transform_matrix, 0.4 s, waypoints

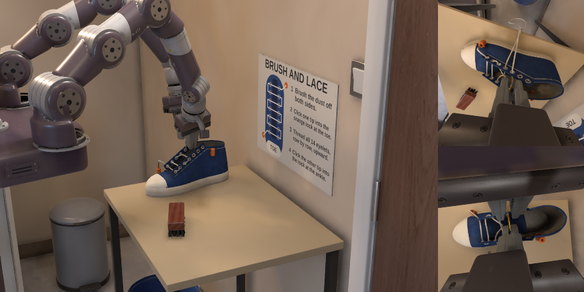R 505 -19 143, 17 45 -87, 98 -2 18, 2. L 505 23 157, -1 -22 -98, 100 -3 0, 12. Base. Camera -353 -1557 782, 50 80 -35, 85 -53 -1
right matrix: -0.067 0.983 0.173 0.505 0.891 -0.019 0.453 -0.019 0.449 0.185 -0.874 0.143; gripper: 0.002
left matrix: 0.025 1.000 -0.008 0.505 0.975 -0.026 -0.220 0.023 -0.221 -0.002 -0.975 0.157; gripper: 0.012
base: 0.000 0.000 0.000

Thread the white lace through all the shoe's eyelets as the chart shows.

right matrix: -0.067 0.983 0.174 0.505 0.891 -0.020 0.454 -0.019 0.449 0.185 -0.874 0.143; gripper: 0.000
left matrix: 0.025 1.000 -0.008 0.505 0.975 -0.026 -0.220 0.022 -0.220 -0.002 -0.975 0.155
